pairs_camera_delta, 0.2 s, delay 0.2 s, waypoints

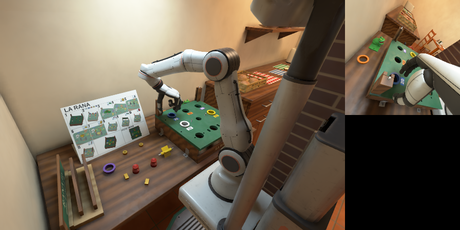R -25 -33 1076, -4 85 53, 90 -20 38, 74, tips 22 18 177, 34 114 178, 9 114 178, -14 58 89, -30 56 80. Base. Camera 705, 5 -85 -52

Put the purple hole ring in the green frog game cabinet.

position x=-60 y=+42 z=-56 rotation rx=-0.8 ry=+0.7 rz=+0.8 grip=+1 thumb thumb_x=+0 thumb_y=+0 thumb_z=+0 index index_x=+0 index_y=+0 index_z=+0 middle middle_x=+0 middle_y=+0 middle_z=+0 ring ring_x=+0 ring_y=+0 ring_z=+4 little little_x=+0 little_y=+0 little_z=+4 | base forward=+0 left=+0 turn_left=+0.0
